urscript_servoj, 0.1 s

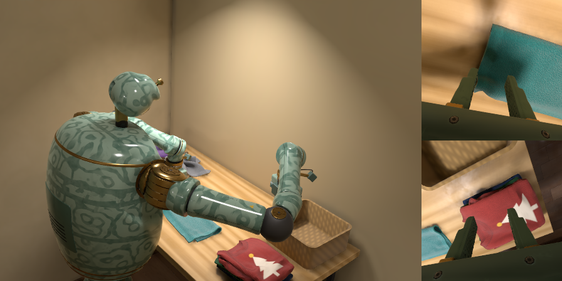R joints 81 62 -63 105 134 -131 -77, 465 -347 219, -1 0 -100, -25 -97 0, 45. L joints 77 43 -90 118 102 -103 -72, 397 163 64, 0 1 -100, -1 -100 -1, 40. Torso joints 318. Base. Camera -548 -1109 1041, 60 68 -42, 76 -64 6
servoj([1.4172, 1.0867, -1.1005, 1.8285, 2.3336, -2.2859, -1.3524]) # right
rq_move(150) # right
servoj([1.3391, 0.7479, -1.5664, 2.0589, 1.7770, -1.7995, -1.2606]) # left
rq_move(161) # left
set_torso([0.318])
set_base([0.000, 0.000, 0.0000])

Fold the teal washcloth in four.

servoj([1.4174, 1.0875, -1.1003, 1.8278, 2.3321, -2.2870, -1.3532]) # right
servoj([1.3378, 0.7475, -1.5659, 2.0576, 1.7754, -1.7988, -1.2680]) # left
set_base([0.000, 0.000, 0.0002])
